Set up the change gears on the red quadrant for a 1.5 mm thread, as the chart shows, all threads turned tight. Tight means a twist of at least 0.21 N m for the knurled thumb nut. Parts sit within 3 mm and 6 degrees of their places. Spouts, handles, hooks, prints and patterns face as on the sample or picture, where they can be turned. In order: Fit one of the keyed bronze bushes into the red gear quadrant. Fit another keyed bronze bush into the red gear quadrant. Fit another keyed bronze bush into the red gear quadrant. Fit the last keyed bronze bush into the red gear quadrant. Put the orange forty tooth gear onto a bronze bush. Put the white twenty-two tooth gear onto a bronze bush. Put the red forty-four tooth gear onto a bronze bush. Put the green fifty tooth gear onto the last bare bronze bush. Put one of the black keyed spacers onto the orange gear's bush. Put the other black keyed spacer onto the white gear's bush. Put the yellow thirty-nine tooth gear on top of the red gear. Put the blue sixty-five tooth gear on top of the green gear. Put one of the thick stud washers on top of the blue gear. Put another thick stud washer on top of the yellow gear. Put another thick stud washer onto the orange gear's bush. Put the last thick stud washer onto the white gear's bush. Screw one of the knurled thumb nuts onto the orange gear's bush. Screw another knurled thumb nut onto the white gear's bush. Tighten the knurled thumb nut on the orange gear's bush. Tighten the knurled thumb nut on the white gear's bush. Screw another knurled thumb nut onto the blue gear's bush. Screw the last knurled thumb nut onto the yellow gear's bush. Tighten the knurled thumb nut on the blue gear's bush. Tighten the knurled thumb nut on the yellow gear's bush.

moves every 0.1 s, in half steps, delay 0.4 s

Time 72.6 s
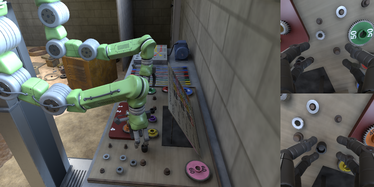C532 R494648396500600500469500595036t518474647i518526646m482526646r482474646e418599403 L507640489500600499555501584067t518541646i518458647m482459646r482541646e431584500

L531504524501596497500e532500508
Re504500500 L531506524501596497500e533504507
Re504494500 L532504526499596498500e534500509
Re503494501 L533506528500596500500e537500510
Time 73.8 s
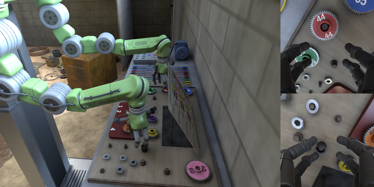C532 R494647396500600500469500595036t518474647i518526646m482526646r482474646e418596403 L530645507499600500542500409067t518541646i518458647m482459646r482541646e452579506

hold
hold
hold
hold
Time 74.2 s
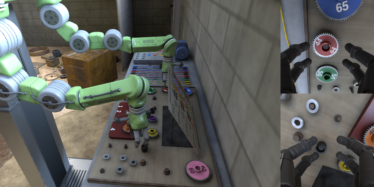C532 R494648396500600500469500595036t518474647i518526646m482526646r482474646e417595403 L538647513499600500491500400067t518541646i518458647m482459646r482541646e461574509

hold
L495508498
Re504498500 L495518498e502516499
L495530498
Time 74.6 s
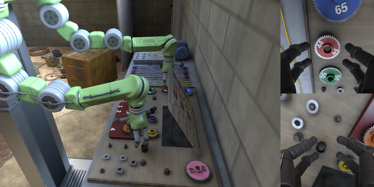C532 R494647396500600500469500595036t518474647i518526646m482526646r482474646e417595403 L539647514500600500488500401067t518541646i518458647m482459646r482541646e462574509

L496536500
L497532499
L497524499
L497510499
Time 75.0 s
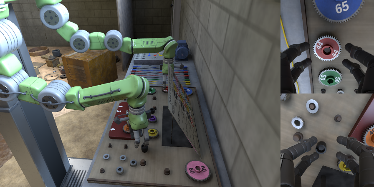C532 R494648396500600500469500595036t518474647i518526646m482526646r482474646e417595403 L538650514500600500488500401067t518541646i518458647m482459646r482541646e461576509

L496502500
hold
Lt500497500i500503500m500503500r500497500
Lt500495500i500505500m500505500r500495500
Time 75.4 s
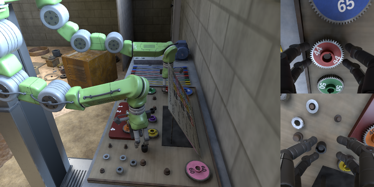C532 R494648396500600500469500595036t518474647i518526646m482526646r482474646e417595403 L538657514500600500488500401067t518541646i518458647m482459646r482541646e462579509

Lt500495500i500505500
Lt500495500i500505500m500505500r500495500
Lt500495500i500505500m500505500r500495500
Lt500495500i500505500m500505500r500495500
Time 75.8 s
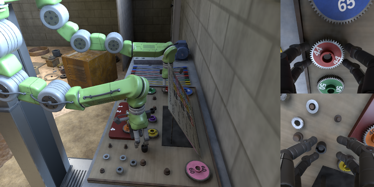C532 R494647396500600500469500595036t518474647i518526646m482526646r482474646e417595403 L538657514500600500488500401064t518540646i518459647m482460646r482540646e462579509

Lt500501500i500505500m500499500r500501500
Lt500490498i500516497m500515497r500485497
Lt500478494i500531490m500532491r500469491
Lt500468489i500542482m500543483r500456482
hold
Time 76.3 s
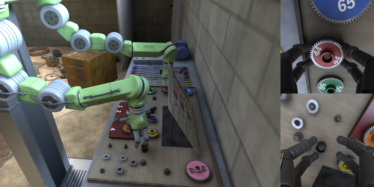C532 R494648396500600500469500595036t518474647i518526646m482526646r482474646e417595403 L538657514500600500488500401053t518535647i518466647m482465646r482535646e462579509

Lr500459483
Lt499471490
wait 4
L497486499
L497476499
L497470499
L496470500
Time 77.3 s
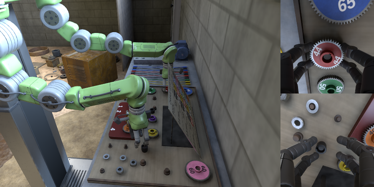C532 R494648396500600500469500595036t518474647i518526646m482526646r482474646e417595403 L538657514500600500488500401048t519532646i518468646m482468646r482532646e462579509

L496480500
hold
hold
hold
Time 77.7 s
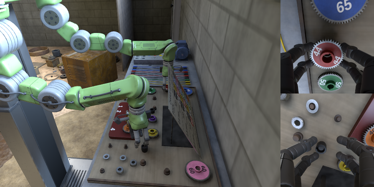C532 R494648396500600500469500595036t518474647i518526646m482526646r482474646e417595403 L538653514500600500488500401048t519532646i518468646m482468646r482532646e462578509

L487486489500492500500e493508495
L474474477500482500500e478516489
R497498499 L455462458500464500500
L439454440500446500500
L429456427501428502500
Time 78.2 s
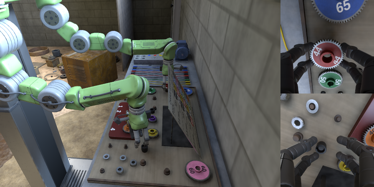C532 R494648396500600500469500595036t518474647i518526646m482526646r482474646e417595403 L538652514500600500488500401048t519532646i518468646m482468646r482532646e461578509

L427462421501416502500
L427470421499410503500
L428476420499406503500
L428482420499404503500
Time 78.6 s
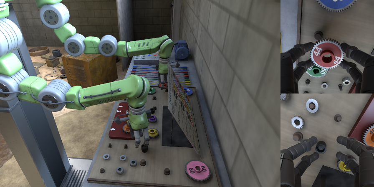C532 R494648396500600500469500595036t518474647i518526646m482526646r482474646e417595403 L530645506501600500513500401048t519532646i518468646m482468646r482532646e452583505

L428486420501404502500
L427486419501404502500
L426484417498408501500
L428486420498420501500
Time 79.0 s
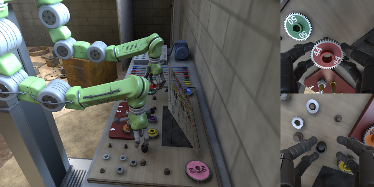C532 R494648396500600500469500595036t518474647i518526646m482526646r482474646e418595403 L515638489501600500571500429048t519532646i518468646m482468646r482532646e439588499

Re503502501 L433492425499432503500e466500482
Re503504501 L444500437499448503500e472494485
L456510451499464503500e480506488
L475522475500480500500e488516495
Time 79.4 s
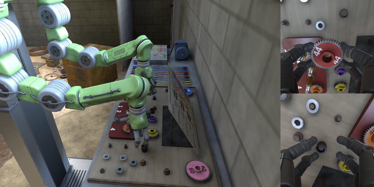C532 R494648396500600500469500595036t518474647i518526646m482526646r482474646e418595403 L500635472501600500600499491048t519532646i518468646m482468646r482532646e429594494

L489530492
L496534500
L498536501
L498532501
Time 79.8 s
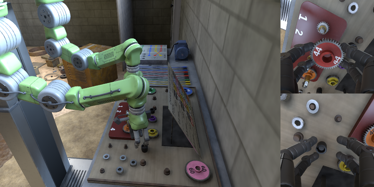C532 R494648396500600500469500595036t518474647i518526646m482526646r482474646e418595403 L488636458500600500595500530048t519532646i518468646m482468646r482532646e422595491

L498526501
L498514501i501541483m501541483r501459483
L498502501i501541483m501541483r501459483
Li501541483m501541483r501459483
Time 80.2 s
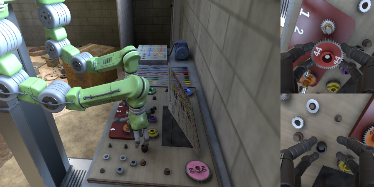C532 R494648396500600500469500595036t518474647i518526646m482526646r482474646e418596403 L487643457500600500594500534048t519532646i518468646m482468646r482532646e420600491

Li501541483m501541483r501459483
L498500501i501541483m501541483r501459483
L498510501i501541483m501541483r501459483
L498520501i501541483m501541483r501459483
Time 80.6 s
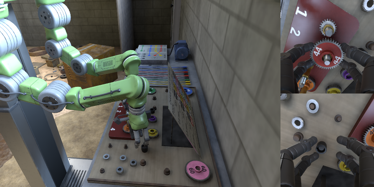C532 R494648396500600500469500595036t518474647i518526646m482526646r482474646e418596403 L487647457500600500594500533048t519532646i518468646m482468646r482532646e420602491

L498526501i501541483m501541483r501459483
L496526502t499478493i501532489m501532489r501468489
L496516502t500492498i500511498m500512498r500488498
L498506501t500501500i500499500m500499500r500501500
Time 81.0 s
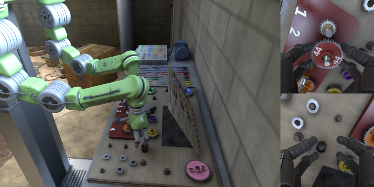C532 R494648396500600500469500595036t518474647i518526646m482526646r482474646e418596403 L487648457500600500594500533048t519532646i518468646m482468646r482532646e420602491

Lt500501500i500499500m500499500r500501500
Lt500502500i500499500m500499500r500501500
Lt500502500i500499500m500499500r500501500
L498496501t500505500i500495500m500495500r500505500
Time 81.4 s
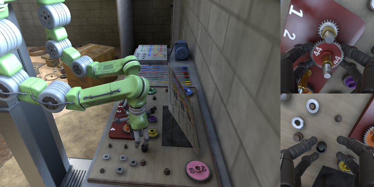C532 R494648396500600500469500595036t518474647i518526646m482526646r482474646e418596403 L487654457500600500594500533049t519532646i518467646m482467646r482533646e419605491

L498484501t499506500i500494500m500494500r500506500
L498466501t499504500
L497440499i500498500m500498500r500502500
L496422502t500503500i500498500m500498500r500502500
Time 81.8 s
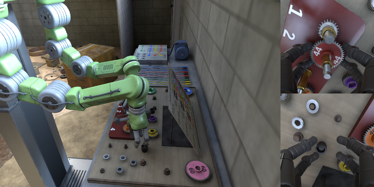C532 R494648396500600500469500595036t518474647i518526646m482526646r482474646e418596403 L487654457500600500594500533054t519535646i518465647m482465646r482535646e419605491

L499432507t500506500i500494500m500494500r500506500
L506454520
L517474545501498502500
L530488573
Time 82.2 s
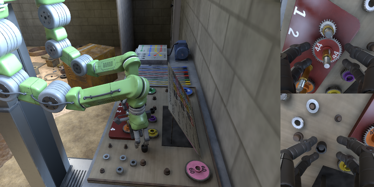C532 R494648396500600500469500595036t518474647i518526646m482526646r482474646e418596403 L487647457501600500594499533064t518540646i518460647m482459646r482541646e420602491

L536498589500498500500
L539502595500498500500
L539504595500496500500
L537504596
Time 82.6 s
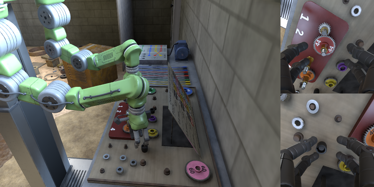C532 R494648396500600500469500595036t518474647i518526646m482526646r482474646e418596403 L489636461500600500594500534075t518545646i518454647m482454646r482546646e422596492

L538504593502498499500
L538504593502496499500
L539508595
L537514591502498499500
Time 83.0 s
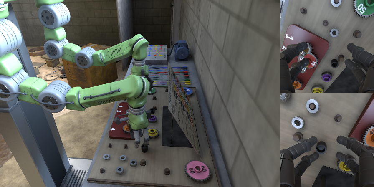C532 R494648396500600500469500595036t518474647i518526646m482526646r482474646e418596403 L498636481500600499593501536076t518546646i518454647m482454646r482546646e425595498

L529530575502498499500
L520546555
L511548528501498497500
L502536508
